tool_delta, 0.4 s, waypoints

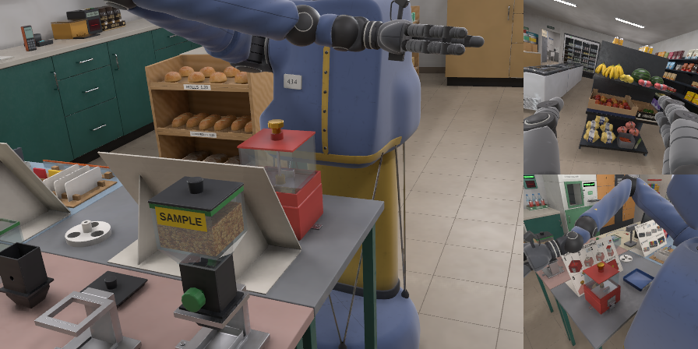R 393 202 1162, 86 7 -51, -50 -17 -85, 152, tips 0 -92 177, 15 90 178, -15 90 178. Base. Camera 654, -3 36 93, 100 9 0

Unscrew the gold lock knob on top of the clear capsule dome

R502496499500500500500 B408496471
